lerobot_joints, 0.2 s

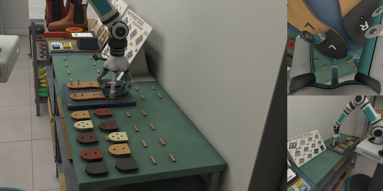R joints -8 33 110 0 36 3, 556 70 54, 0 0 -100, 100 8 0, 78, tips 0 -49 147, 115 -37 127, 28 37 147, -29 37 147, -112 -37 129. Torso joints 719. Base. Camera 393 -1233 641, 19 89 -42, 98 -18 8
{"j1.pos": -7.8, "j2.pos": 33.4, "j3.pos": 110.3, "j4.pos": 0.4, "j5.pos": 35.9, "j6.pos": 2.8, "grip.pos": 50, "thumb_x.pos": 0.0, "thumb_y.pos": -48.8, "thumb_z.pos": 147.0, "index_x.pos": 114.9, "index_y.pos": -37.2, "index_z.pos": 127.1, "middle_x.pos": 28.2, "middle_y.pos": 36.6, "middle_z.pos": 147.5, "ring_x.pos": -28.6, "ring_y.pos": 36.8, "ring_z.pos": 147.4, "little_x.pos": -111.6, "little_y.pos": -36.6, "little_z.pos": 129.3, "t1.pos": 719.0, "forward.pos": 0.0, "left.pos": 0.0, "turn_left.pos": 0.0}

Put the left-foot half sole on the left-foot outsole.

{"j1.pos": -7.8, "j2.pos": 33.4, "j3.pos": 110.3, "j4.pos": 0.4, "j5.pos": 35.9, "j6.pos": 2.8, "grip.pos": 48, "thumb_x.pos": 0.0, "thumb_y.pos": -48.3, "thumb_z.pos": 147.0, "index_x.pos": 115.1, "index_y.pos": -37.2, "index_z.pos": 127.0, "middle_x.pos": 27.7, "middle_y.pos": 36.2, "middle_z.pos": 147.5, "ring_x.pos": -28.1, "ring_y.pos": 36.3, "ring_z.pos": 147.4, "little_x.pos": -112.0, "little_y.pos": -36.4, "little_z.pos": 129.6, "t1.pos": 719.0, "forward.pos": 0.0, "left.pos": -0.1, "turn_left.pos": 0.0}
